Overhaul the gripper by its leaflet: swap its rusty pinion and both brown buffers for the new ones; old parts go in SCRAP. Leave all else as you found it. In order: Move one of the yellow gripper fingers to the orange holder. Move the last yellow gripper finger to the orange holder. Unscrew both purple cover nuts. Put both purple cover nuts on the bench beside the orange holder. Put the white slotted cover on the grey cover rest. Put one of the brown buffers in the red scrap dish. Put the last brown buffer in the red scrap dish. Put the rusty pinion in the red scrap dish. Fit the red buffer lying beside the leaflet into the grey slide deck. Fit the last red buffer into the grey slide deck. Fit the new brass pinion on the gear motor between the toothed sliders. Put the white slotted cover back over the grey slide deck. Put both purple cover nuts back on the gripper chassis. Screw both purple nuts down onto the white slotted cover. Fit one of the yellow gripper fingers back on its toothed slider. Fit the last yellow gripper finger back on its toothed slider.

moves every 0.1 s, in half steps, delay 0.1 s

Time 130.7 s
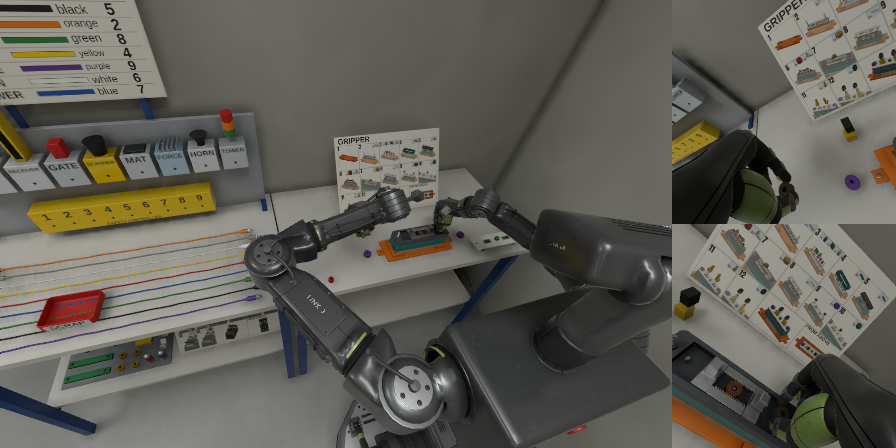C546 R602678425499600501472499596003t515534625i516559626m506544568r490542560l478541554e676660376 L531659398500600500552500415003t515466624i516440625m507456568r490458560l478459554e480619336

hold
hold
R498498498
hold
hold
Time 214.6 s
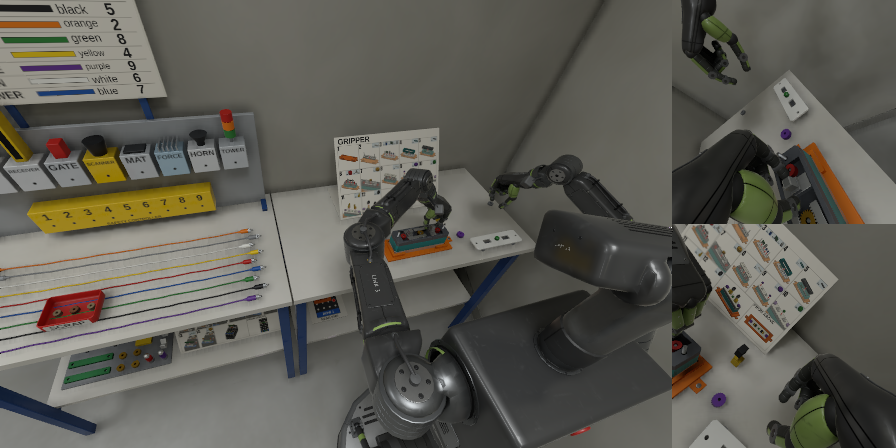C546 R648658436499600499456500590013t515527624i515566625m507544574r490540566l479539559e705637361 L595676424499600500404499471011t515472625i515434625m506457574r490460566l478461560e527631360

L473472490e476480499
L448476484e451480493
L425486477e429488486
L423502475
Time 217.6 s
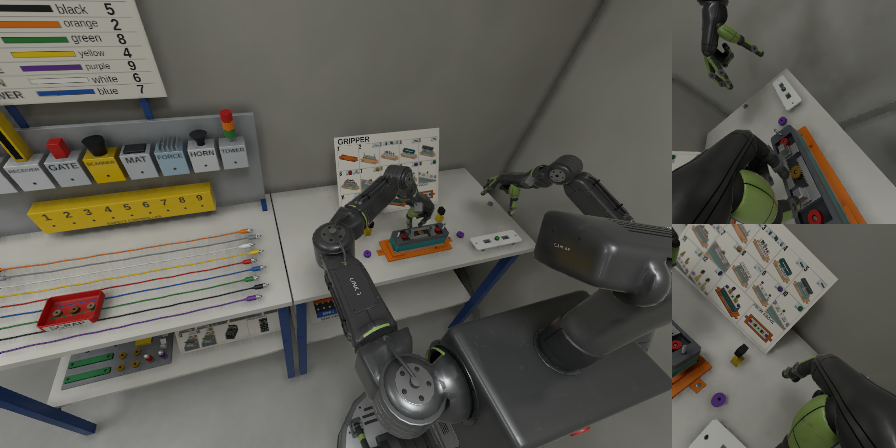C546 R648658436499600499456500590096t515488623i523602626m506606625r490540566l479539559e705637361 L579671419499600500404499471011t515472625i515434625m506457574r490460566l478461560e510628356

Lt500532500i505468500m498470544
Lt500534497i508472498m497448543
Li507480496m501450524
Lm502466505
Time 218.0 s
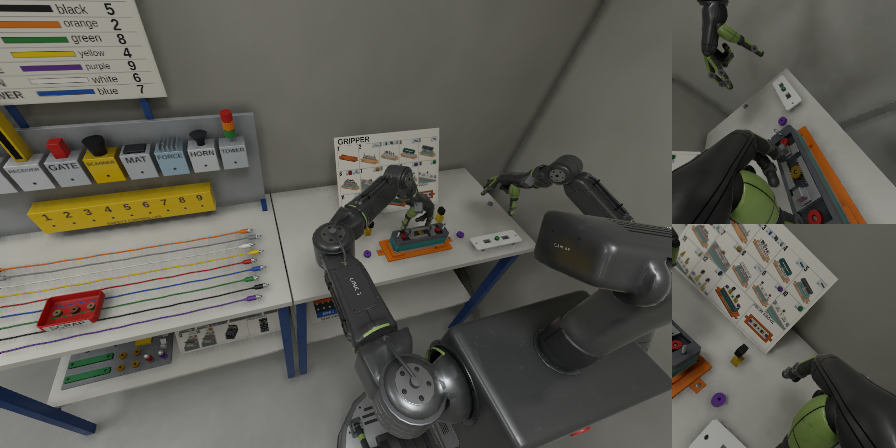C546 R648658436499600499456500590096t515488623i523602626m506606625r490540566l479539559e705637361 L579671419499600500404499471067t515500626i519404627m504431619r490460566l478461560e510628356

Lm503482500
hold
Rt500505501i501500500m500497500 Lt500497501i501500500m500504501
R507502493500502500500t500516502i500491500m500487501 L493498495500494500500t500483502i500509500m500512500
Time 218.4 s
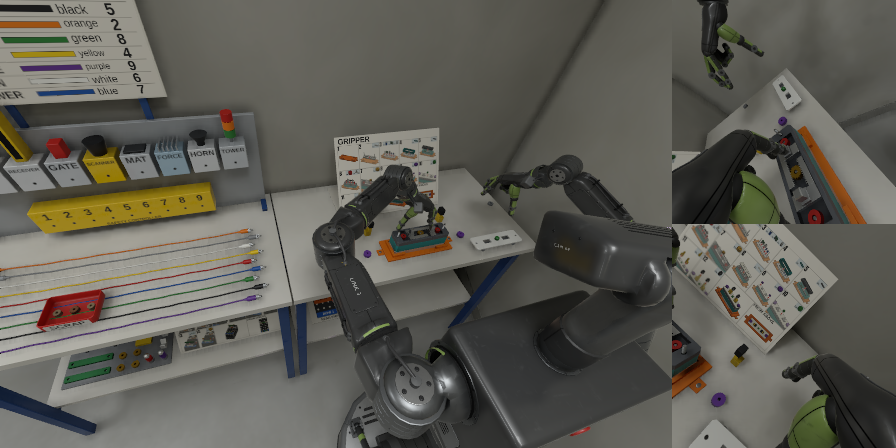C546 R648658436499600499456500590096t515488623i523602626m506606625r490540566l479539559e705637361 L579671419499600500404499471096t515511623i523398626m506396625r490460566l478461560e510628356

R520512487500508500500t500516501m500487500 L483496493500484500500
R542528478502514500500i500493499m500488500 L463492489502466500500t500487500i500508499m500511500
R563544471502520498500t500503500i500499499m500495500 L446490482502448500500t500492499i500508499m500512500e430472468
R561560471502520498500i500497500m500496500 L434490478502436500500t500490500i500510500m500512500e425460459
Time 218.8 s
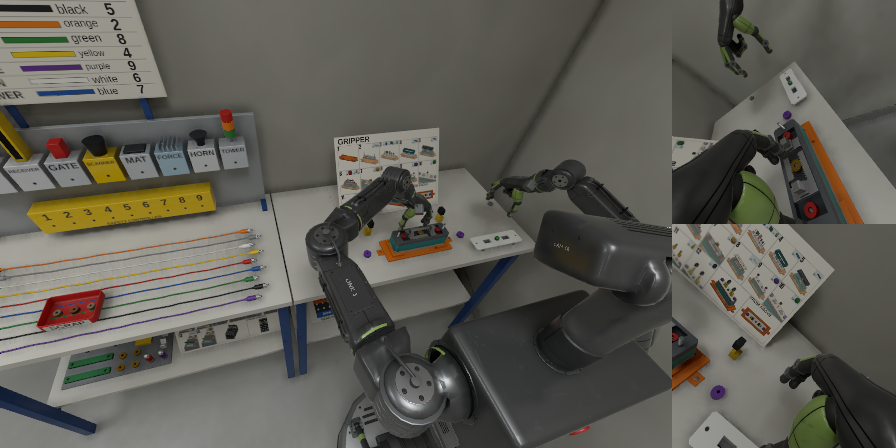C546 R653661434499600500461500592074t515504625i523592626m506593625r490540566l479539559e709635356 L575671418499600500409499459073t515495625i523408626m506407625r490460566l478461560e504627353

R540574478500514498500m500498500 L430490478500430500500t500488500i500511500m500512500
R520584489500508500500 L430492480500428498500t500489500i500512500m500512500
R507586497 L430492482500428498500t500491500i500511500m500512500
R502568498 L428492479500428500500t500492500i500511500m500506500
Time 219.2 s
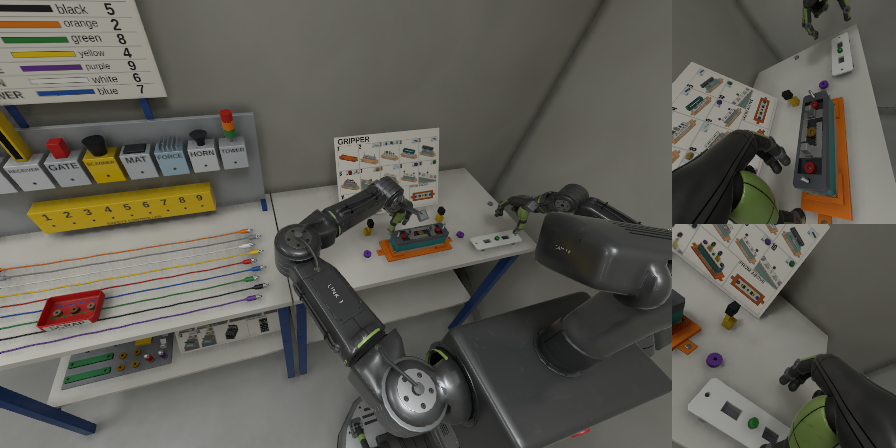C546 R662677430499600500471500596071t515504625i523590626m506589625r490540566l479539559e715631345 L560669414499600501441500420046t515483625i523421626m506423626r490460566l478461560e490619344

R498542498 L429490477500428500500t500498500i500505500m500504500
R498520498 L430488478502428500500t500497500i500504500e479476477
L430490478502428500500t501497499i500502499m500504499r500500499l501500499
L432490478500430500500t500499500i500501500m500501500l501500500
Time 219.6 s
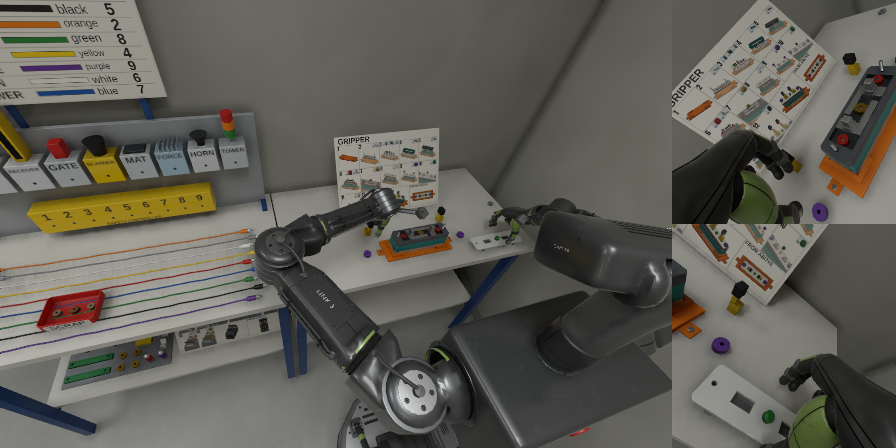C546 R662688430499600500471500596071t515504625i523590626m506589625r490540566l479539559e715633345 L545668409499600501490501400032t515477625i523430626m506430626r490460566l478461560e482614337

L434492480498432500500t500499500r500500501
L448494484500448500500m500499500r500500501
L465496489500466500500
L481496491498482502500
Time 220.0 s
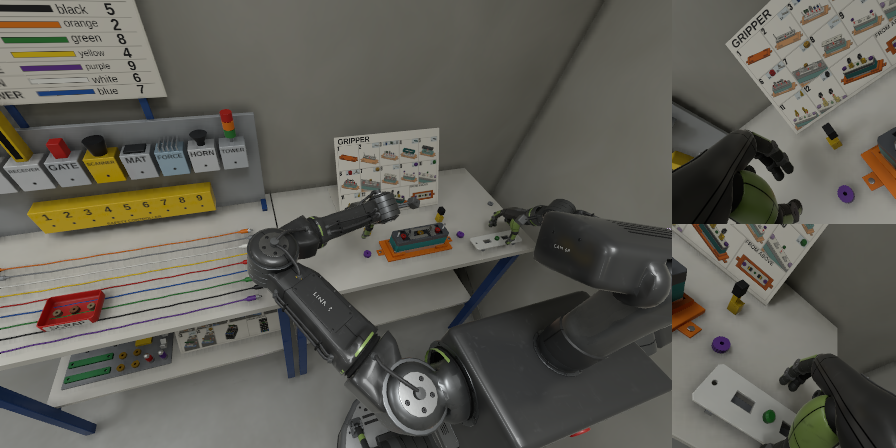C546 R662688430499600500472500596071t515504625i523590626m506589625r490540566l479539559e715633345 L532666405499600502537502407029t515475624i523431626m506431625r490460566l479461560e480612335

L493496495498492502500
hold
L500500498500500500500
Rm500499500
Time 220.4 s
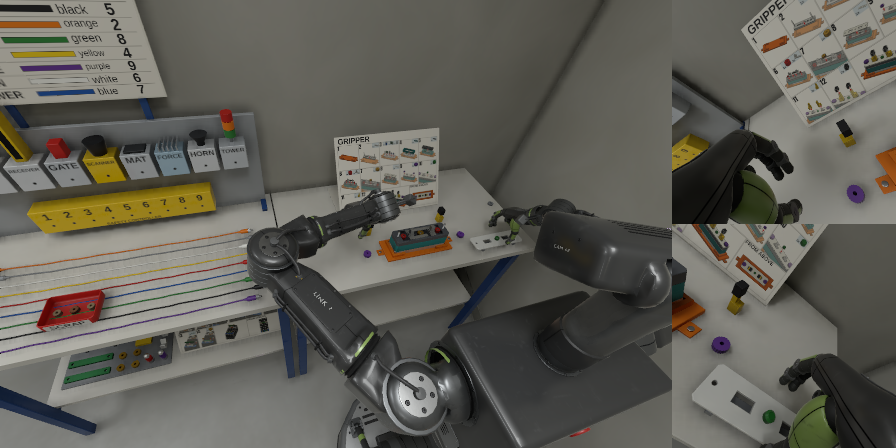C546 R662688430499600500472499596071t515504625i523590626m506589625r490540566l479539559e715633345 L529666405499600501545501411029t515475625i523431626m506431625r490460566l479461560e481612335

R498500498500500498500t500501500m500498500
R498506498500502498500t500499499i500501499m500499500 L498498498
R498516498t500503500i500499500m500498500
R500526498500504498500t500499500i501500500m500501500
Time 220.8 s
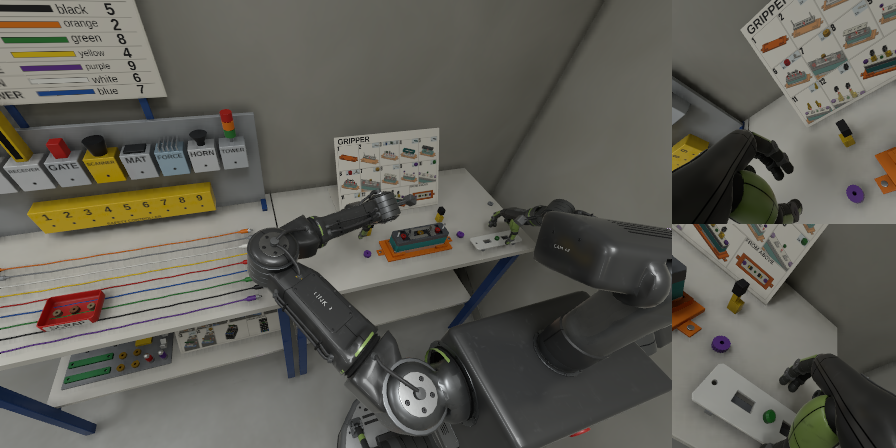C546 R662689430500600500472500596070t515504625i523589626m506588625r490540566l479539559e715633345 L530666405499600501545501410029t515475625i523431626m506431625r490460566l479461560e481612335

R500528498t500501500i500499500
R500524498i500499500m500501500
R500516498i500499500
R498510498
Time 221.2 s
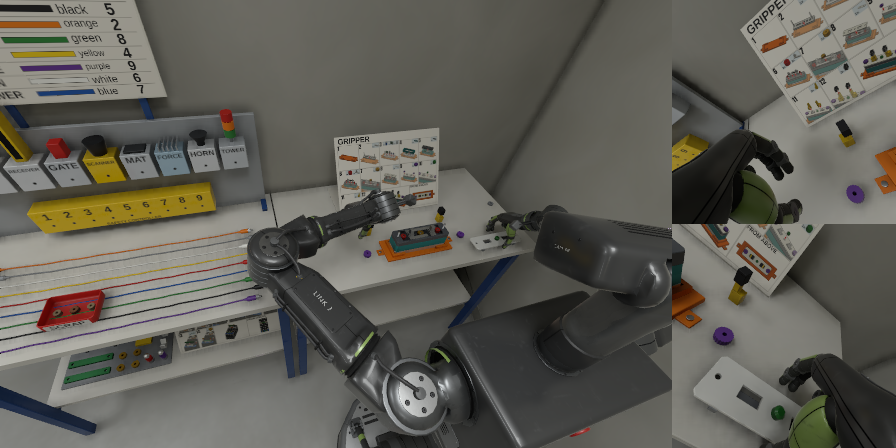C546 R662695430500600500474500596069t515505625i523589625m506589625r490540566l479539559e714635346 L530666405499600501545501410029t515475625i523431626m506431625r490460566l479461560e481612335

hold
hold
Rt500502500i500498500m500498500
Rt500505500i500495500m500495500
hold
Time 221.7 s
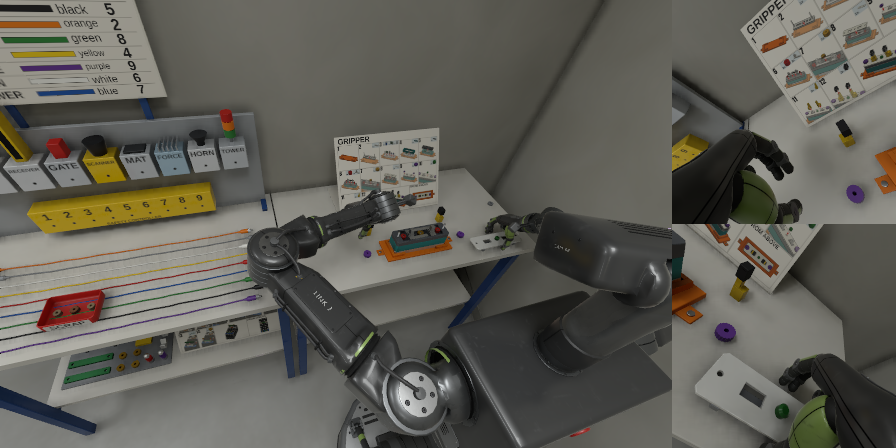C546 R662697430500600500474500597068t515505624i524588625m506588625r490540566l479539559e714636346 L530666405499600501544501410029t515475625i523431626m506431625r490460566l479461560e481612335

Rt500505500i500495500m500495500
Rt500504500i500495500m500495500
Rt500504500i500495500m500495500
Rt500504500i500495500m500495500
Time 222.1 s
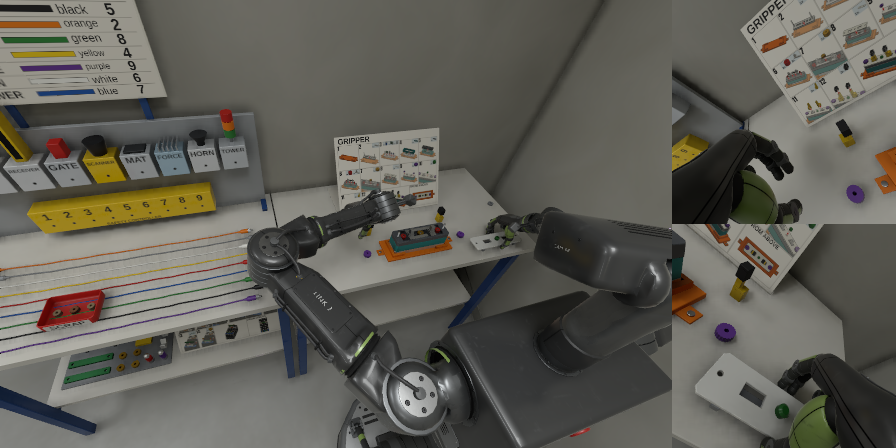C546 R662697430500600500474500597056t515511624i524582625m506582625r490540566l479539559e714636346 L530666405499600501545501410029t515475625i523431626m506431625r490460566l479461560e481612335

Rt500501500i500499500m501500500
Rt500510499i500496499m500496499r500501499l500500499
Rt501519497i499492499m500492498r500500497l500500498
Rt501524496i499489498m500489497l501500497
Rr500500497
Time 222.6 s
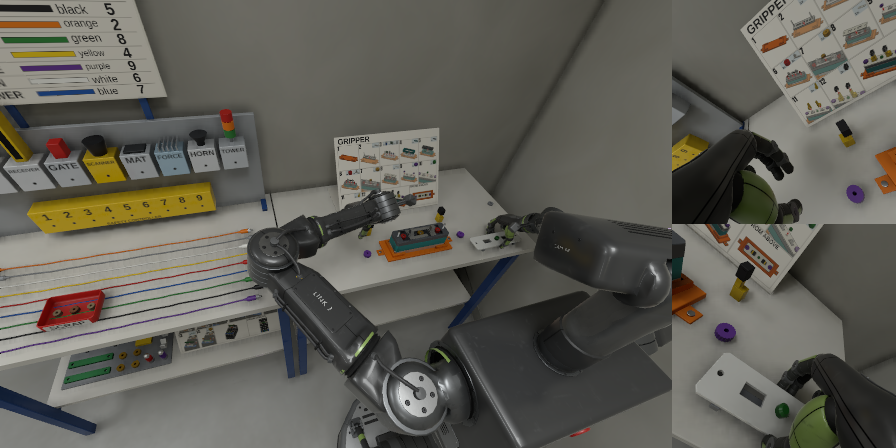C546 R662697430500600500474500597052t515513624i524579625m506580625r490540565l479539558e714636346 L530666405499600501545501410029t515475625i523431626m506431625r490460566l479461560e481612335

Rt501524496i499487498m500487497r500500497l501501497
Rr500500497
Rt502524496r500500497l500500498
Rr500500497l500500498
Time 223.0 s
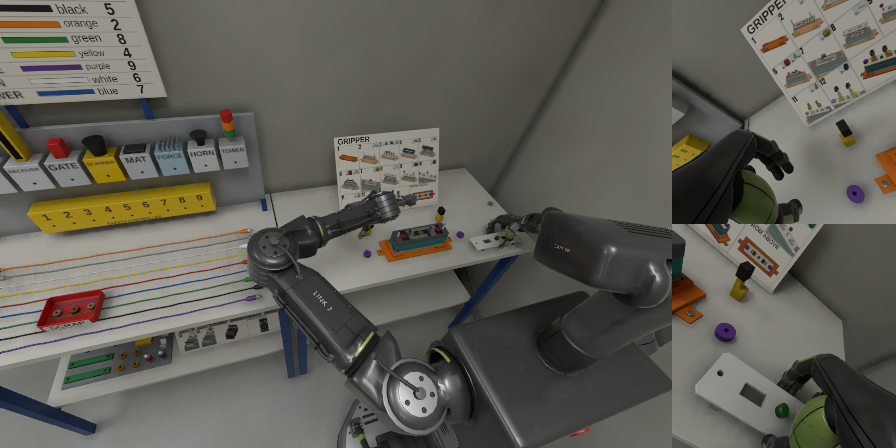C546 R662697430500600500474500597051t515513624i524579625m507579625r491540560l479540555e714636346 L530666405499600501544501410029t515475625i523431626m506431625r490460566l479461560e481612335

hold
hold
R498490498r499501498l500501499
R498482498
R498464498
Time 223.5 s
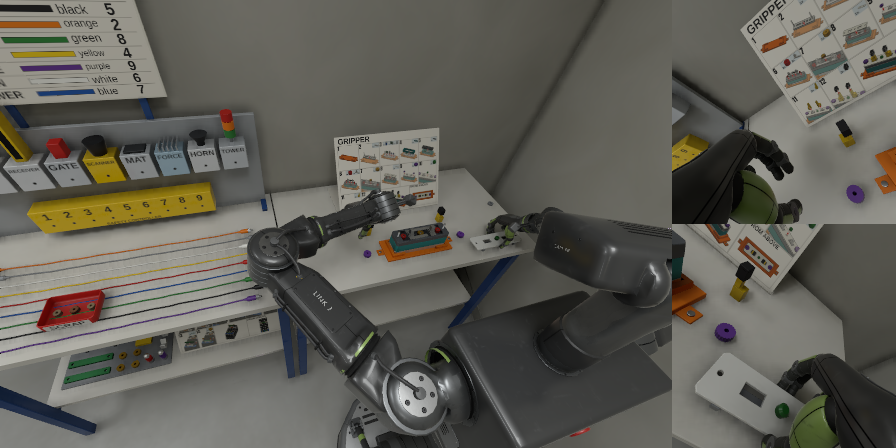C546 R662696430500600500474500597051t515513624i524579625m507579625r490540558l479540553e714636346 L530666405499600501545501410029t515475625i523431626m506431625r490460566l479461560e481612335

R500448498m499488498r500502499l500501499
R500430498
R496418497
R488414496
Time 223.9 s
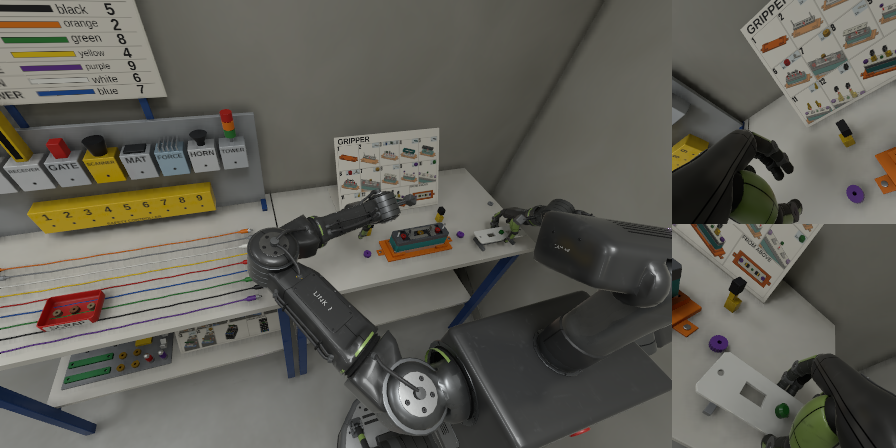C546 R663689430501600500474500597051t515513624i524579625m506579625r490542556l478541552e715633345 L530666405499600501544501410029t515475625i523431626m506431625r490460566l479461560e481612335

R478418497
R448442494
R418468492
R398486493e457538562
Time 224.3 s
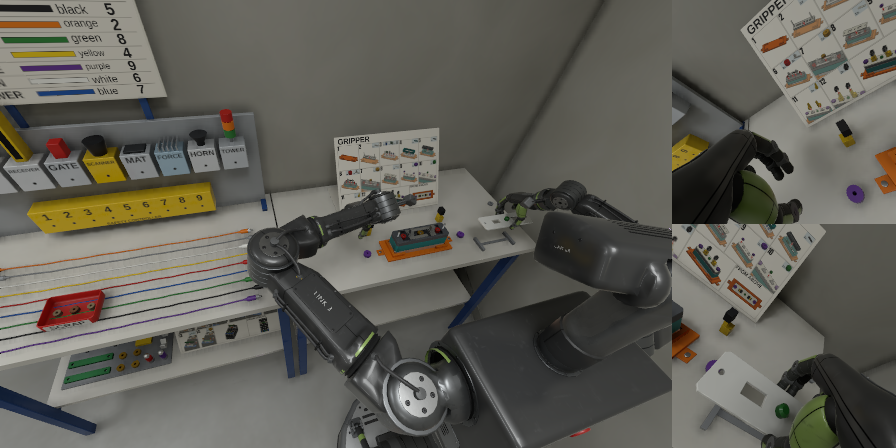C546 R657671429501600501474500596051t515513624i524579625m506579625r490542556l478541551e713634349 L530666405499600501545501410029t515475625i523431626m506431625r490460566l479461560e481612335

R388494494
R382498491
R384500489
R384498489500498500500
